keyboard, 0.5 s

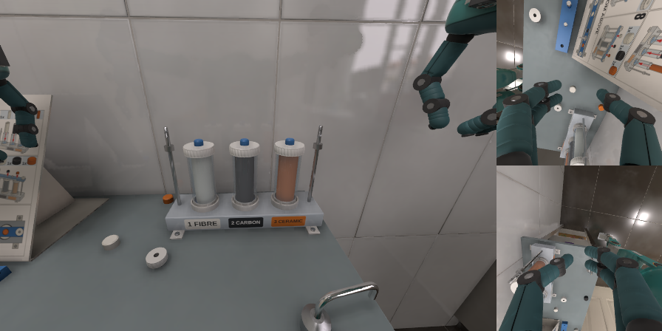R 248 32 213, 0 100 0, 26 0 -97, 16, tips 0 -17 145, 12 16 147, -12 16 147. L -353 74 251, 1 100 0, -26 0 97, 52, tips 0 35 145, 12 -34 146, -12 -33 147. Base. Camera 1075, 0 39 92, 100 0 0

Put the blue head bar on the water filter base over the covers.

R> x1 L> a116 f64 s39 e6
